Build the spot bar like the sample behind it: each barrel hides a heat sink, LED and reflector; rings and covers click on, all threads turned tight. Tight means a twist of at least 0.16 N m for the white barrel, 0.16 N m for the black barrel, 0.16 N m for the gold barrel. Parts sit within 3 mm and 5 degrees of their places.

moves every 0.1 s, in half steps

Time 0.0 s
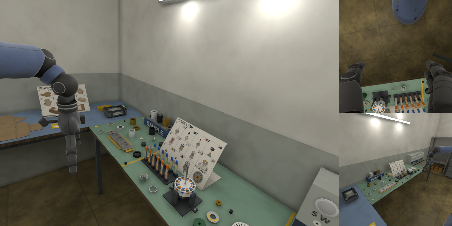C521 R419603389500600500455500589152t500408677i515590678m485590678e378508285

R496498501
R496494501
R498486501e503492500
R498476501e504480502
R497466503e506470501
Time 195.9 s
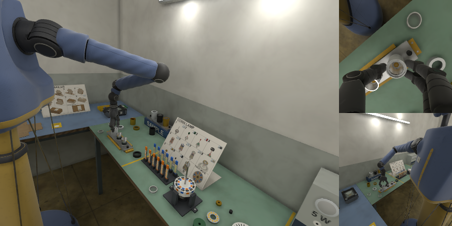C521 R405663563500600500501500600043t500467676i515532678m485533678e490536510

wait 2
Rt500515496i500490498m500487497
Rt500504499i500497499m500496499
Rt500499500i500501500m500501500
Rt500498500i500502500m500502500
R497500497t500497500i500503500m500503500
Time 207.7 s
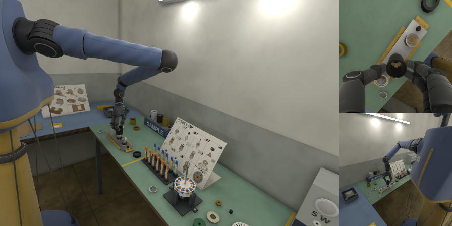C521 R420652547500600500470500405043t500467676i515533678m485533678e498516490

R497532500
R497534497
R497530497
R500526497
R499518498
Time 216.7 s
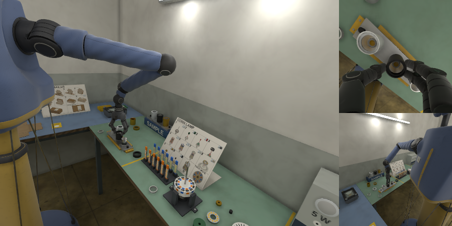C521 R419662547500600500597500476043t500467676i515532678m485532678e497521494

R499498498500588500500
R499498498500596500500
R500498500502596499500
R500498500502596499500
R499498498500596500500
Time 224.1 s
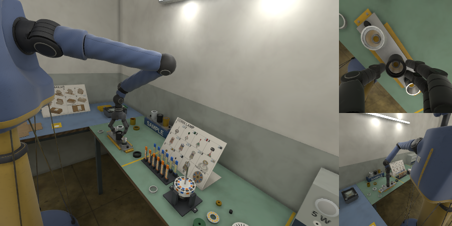C521 R419663546500600500600500500047t500463676i515534678m485533678e497521493

Rt500500501i500499500m500499500
Rt500509499i500494499m500494499
Rt500518495i500488497m500488497
Rt500522493i500484496m500484496
hold
R499496498t500521494i500483496m500483496
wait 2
R499496498500524500500
R499496498500552500500
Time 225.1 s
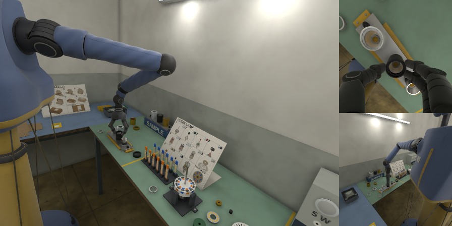C521 R419663546500600500600500493043t500466676i515532678m485531678e497521494

R497498500500574500500
R497498500500588500500
R499496498500596500500
R500498500501596502500
R500498500503596500500
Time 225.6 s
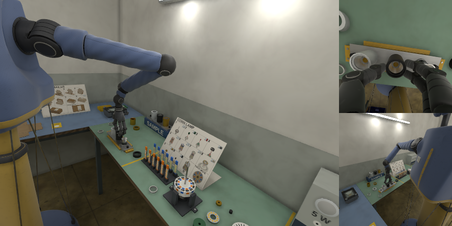C521 R419663547500600500564500423043t500466676i515532678m485531678e497522493

R500498500502596499500
R500498500500596500500
R500498500500598500500
R502498499502598499500
R500498497502596499500e502492499
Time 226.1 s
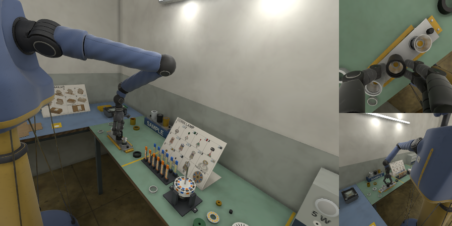C521 R419663547500600500479500402043t500466676i515532678m485531678e497522493

R500498497502596499500
R500498497502596499500
R500498497502596499500
R500498497503598500500
R502500496502598499500
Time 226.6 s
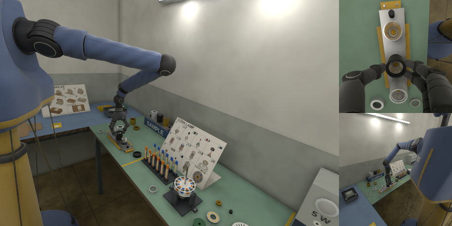C521 R420663547500600500410500456043t500466676i515532678m485531678e497521493

R502500496502596499500
R500498497502596499500
R499500496500596500500
R499500496500596500500
R499500496502596499500
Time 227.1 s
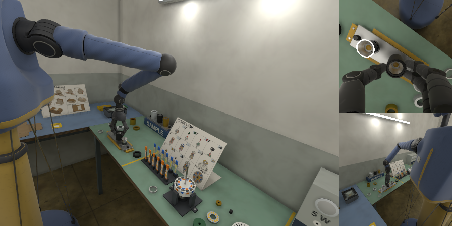C521 R420663546499600500410499544043t500466676i515532678m485531678e498521492

R499500496500596497500
R499500496499596498500e499498506
R499500496500596500500
R497500497500596500500
R496500495500598500500
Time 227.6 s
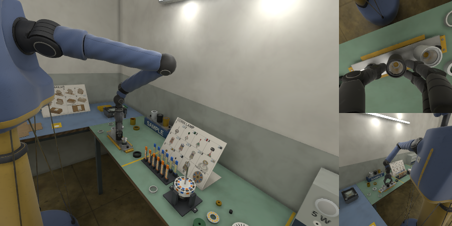C521 R420663546500600500479500598043t500466676i515532678m485531678e498521492

R497500497500596500500
R497500497499586498500
R497500497499572498500
R497500497500546500500
R497500497500520500500
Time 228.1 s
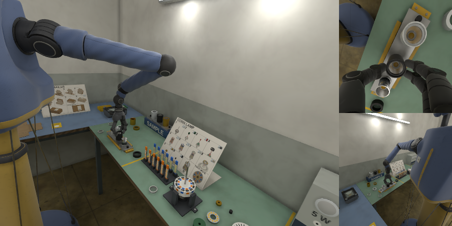C521 R419663546500600500548500588043t500466676i515532678m485531678e497522493

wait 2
Rt500515496i500489497m500488497
Rt500504499i500497499m500497499
Rt500499500i500501500m500501500
Rt500498500i500502500m500502500
Rt500497500i500503500m500503500
Rt500496500i500503500m500503500
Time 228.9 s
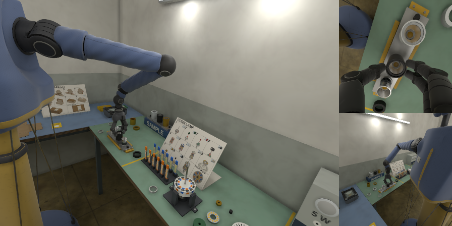C521 R419663546500600500550500587050t500463676i515536678m485535678e497522493

Rm500503500
Rt500499500i500502500m500503500
R499496498500492500500
R499494498500470500500
R497492497500446500500
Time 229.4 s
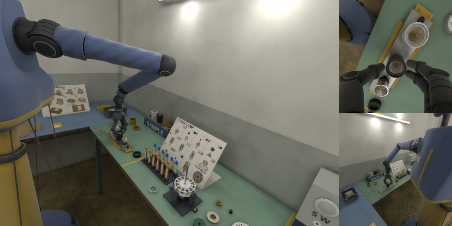C521 R420663546500600500536500593054t500461676i515538678m485538678e497522493

R497494497500426500500
R500496497500412500500t500499500
R500498497500406500500
R499498498500404500500
R499498498499406498500
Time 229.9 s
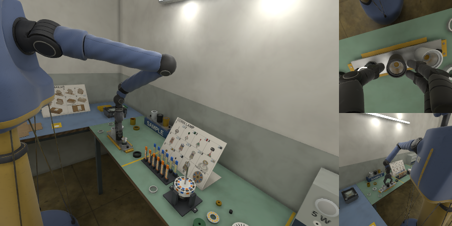C521 R420663546500600500454500589055t500460676i515538678m485538678e498521492

R499496498499406498500
R499498498500406500500e501488502
R500498500500406500500
R498496501500402500500
R499498498500402500500
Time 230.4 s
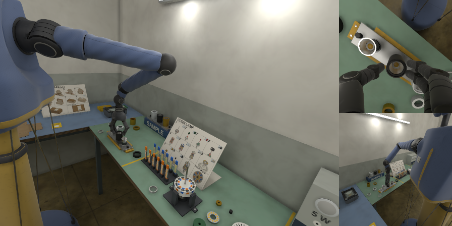C521 R420663546500600500402500521055t500460676i515538678m485538678e497521493

R499498498500404500500
R497496500499406498500
R497496500499406498500
R497498500500406500500
R497498500500406500500
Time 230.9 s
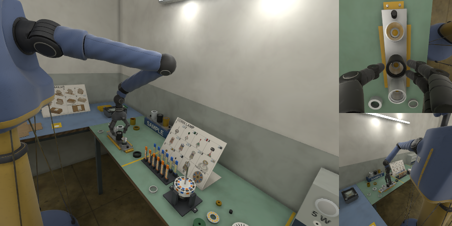C521 R420663547500600500422500437055t500460676i515538678m485538678e497521493

R497496500500406500500
R496496498500406500500
R496498498500406500500
R496498498500406500500
R497496500500406500500
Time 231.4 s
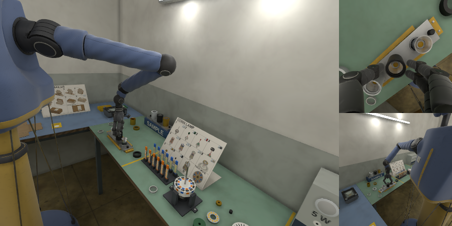C521 R419663547500600500500500400055t500460676i515538678m485538678e497522493

R497496497500406500500
R497498497500406500500
R496498498500406500500
R496496498500406500500e501492502
R497496497500404500500
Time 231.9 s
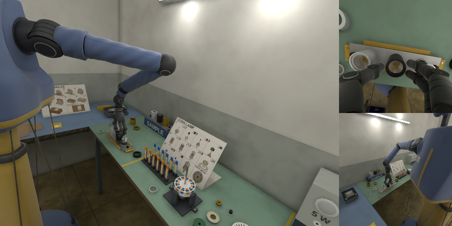C521 R419663547500600500577500437055t500460676i515538678m485538678e497521494

R499496498500406500500
R499498496499406498500
R497498497500406500500
R497498497500410500500
R497498497500422500500
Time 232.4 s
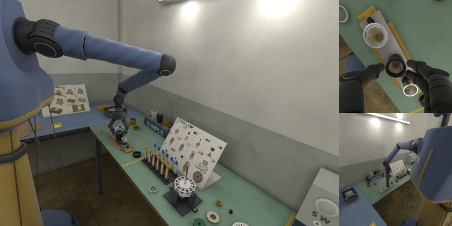C521 R419663546500600500598500517055t500460676i515538678m485538678e497521494

R497498497500444500500t500504500i500495500m500495500
R497496497500472500500
Rt500504500m500495500
Rt500504500i500501500m500495500
Rt500504500i500501500m500499500
Rt500505499i500495499m500495499
Rt500513497i500488498m500489497
R499498498t500521494i500482496m500482495
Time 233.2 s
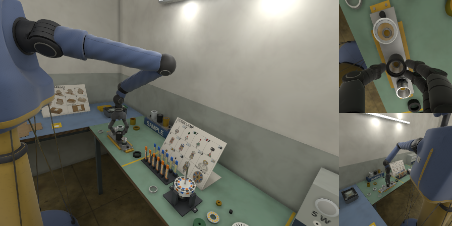C521 R419663546500600500593500536044t500466676i515533678m485532678e497521493

Ri500484496
Rt500522493i500483496m500482495
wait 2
R499498498500524500500
R497498500500550500500
R497498500502572499500
R497498500502586499500
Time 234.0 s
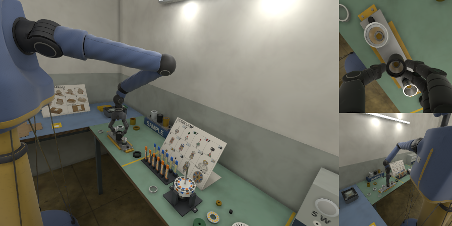C521 R419663546500600500600500504043t500467676i515533678m485531678e497522493

R499498498500592500500
R500498500500594500500
R500498500502594499500
R500498500502594499500e501492502
R502498499500594500500
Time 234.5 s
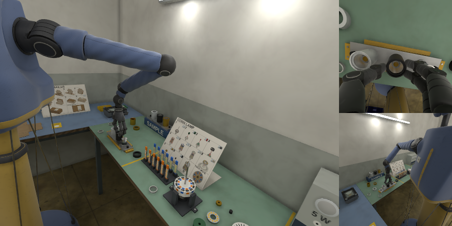C521 R419663547500600500567500426043t500466676i515533678m485531678e497522494

R502498499500596500500
R500498497502596499500
R500498497502594499500
R502500496500594500500
R502500496500594500500
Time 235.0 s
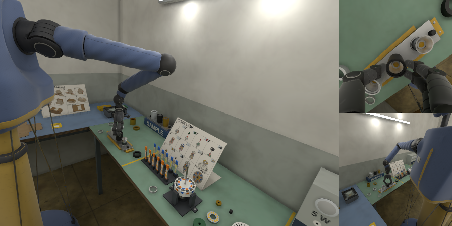C521 R419663547500600500484500401043t500466676i515532678m485531678e497521494

R502500496500594500500
R502500496502594499500
R501500494502594499500
R501500494500594500500
R501500494500594500500
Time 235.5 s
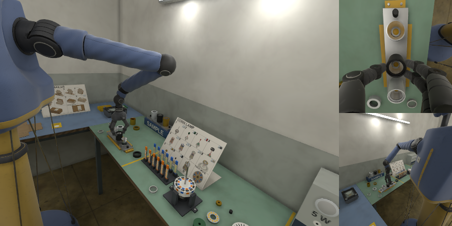C521 R420663547500600500414500450043t500466676i515532678m485531678e497522493

R501500494500594500500
R499500493500594500500
R499500493502594499500
R498500494500594497500
R498500494500594500500e500494503
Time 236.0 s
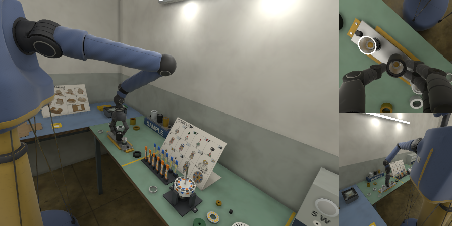C521 R420663547500600500406500535043t500467676i515533678m485531678e497522492

R498500494500594500500
R498500494500594500500
R496500495500594500500
R496502495500594500500
R496500495500584500500
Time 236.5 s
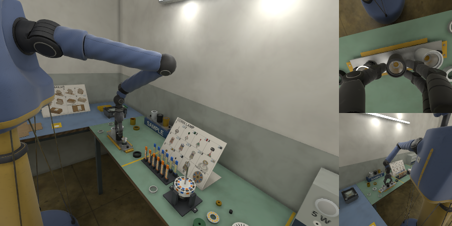C521 R420663546500600500468500595043t500467676i515533678m485531678e497521493

R496500495500568500500
R496502495500552500500
R496502495500540500500
R497500497500526500500
R499500496499514498500
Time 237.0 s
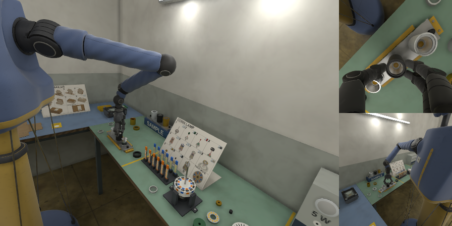C521 R419663546500600500511500599043t500467676i515532678m485532678e497522493

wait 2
Rt500515495i500489497m500487497
Rt500504499i500497499m500496499
Rt500499500i500501500m500501500
R500500497t500498500i500502500m500502500
Rt500497500i500503500m500503500
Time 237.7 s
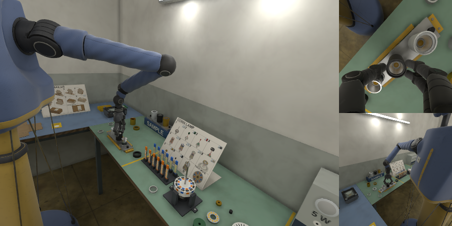C521 R419664546500600500514500599047t500465676i515534678m485534678e497522493

R497498497500500500500t500496500i500503500m500503500
R497498497
hold
Ri500501500m500501500
Ri500501500
Rm500501500
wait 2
R497474500
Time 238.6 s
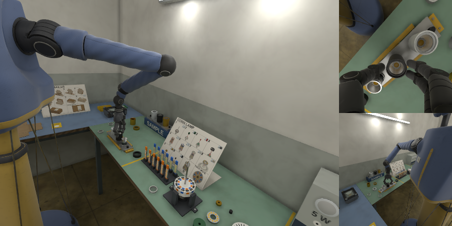C521 R420664546500600500514500599054t500461676i515538678m485538678e497522493

R498452504500498500500t500495500i500505500m500504500
R500444523500488500500m500505500
R503446544500476500500
R505458560499468498500
R509474568499466498500
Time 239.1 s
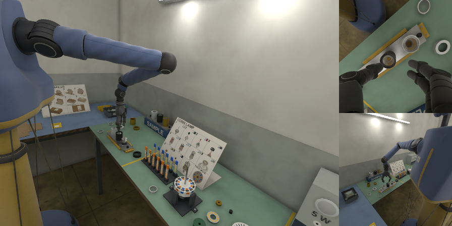C521 R421651555500600500498500600063t500457676i515542678m485542678e497519494

R507486569500466500500
R507490569500466500500
R507496566500464500500e487512539
R509498568502464499500e488516536
R507500569502466499500e486520537
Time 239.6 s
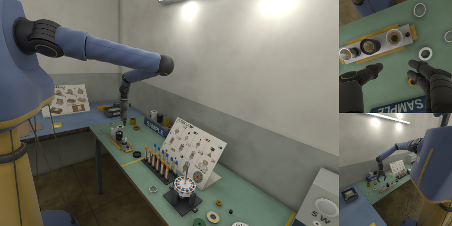C521 R423650574500600500466500594063t500457676i515542678m485542678e495524503

R507504566500466497500
R509502568502464499500
R509504568502464499500
R509504568502466499500
R509506568500466500500
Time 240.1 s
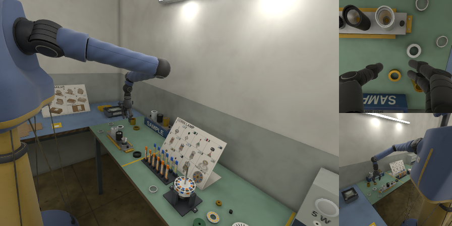C521 R425652593500600500437500577063t500457676i515542678m485542678e490530514

R507508566500466500500
R507506566502466499500
R509506568502466499500
R507506569502464499500e475514546
R507506566502464499500e475510546
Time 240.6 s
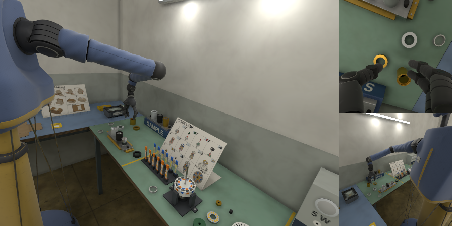C521 R428654612499600499415500553063t500457676i515542678m485542678e484535525

R509506565502466499500e472512548
R508508561502468499500
R506508555502472499500
R504508540502480499500
R501508527502486499500
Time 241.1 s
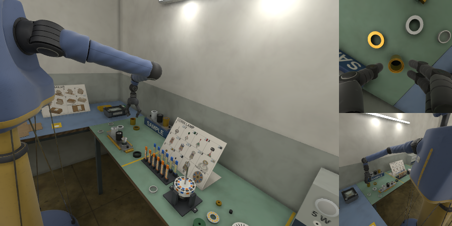C521 R430658628499600499404500527063t500457676i515542678m485542678e477538536

R500508513502492499500
R498508501
hold
hold
hold
